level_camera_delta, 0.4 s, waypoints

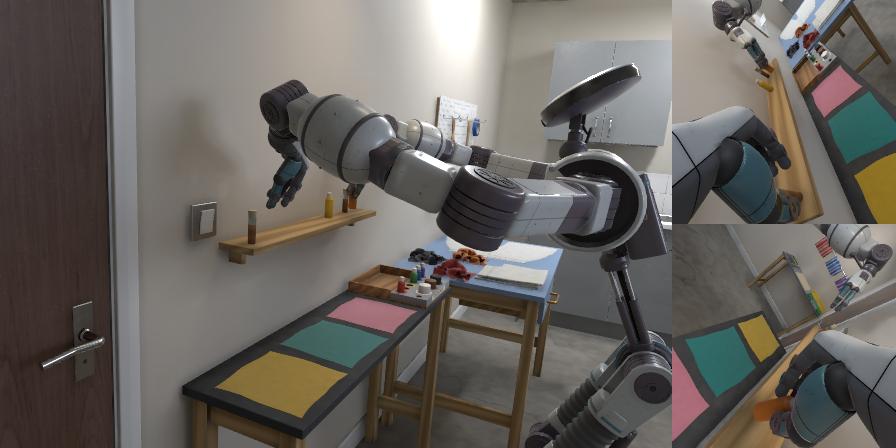R 78 218 1704, -37 93 8, -20 0 -98, 19, tips 22 38 153, 30 78 154, 6 78 155. L -126 181 1190, -35 93 11, -30 0 -95, 38, tips 21 -28 154, 30 -87 155, 6 -87 155. Base. Camera 1437, 1 19 98, 100 -6 0

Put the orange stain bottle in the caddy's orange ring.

R583511491500528500485t500511497i500494498m500495498 L500499500500500500499t500500500i500500500m500500500 B500500500
